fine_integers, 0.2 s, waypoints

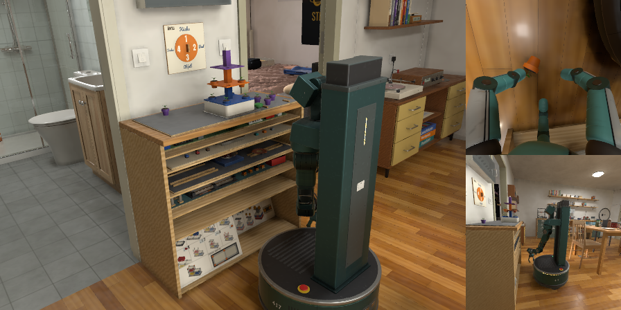R 253 -336 92, -15 16 -98, 47 88 8, 68, tips 0 -42 153, 36 21 153, -37 21 153. Base. Camera -844 1152 1307, 72 -59 -37, -65 -76 -4
25306,-33575,9174,-6988,-28696,-1854,6832,0,-4250,15254,3628,2095,15280,-3723,2150,15288,0,0,0

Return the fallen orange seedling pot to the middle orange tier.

25306,-33575,8364,-6989,-28695,-1856,6838,0,-4209,15253,3614,2136,15274,-3784,2184,15287,0,0,-1
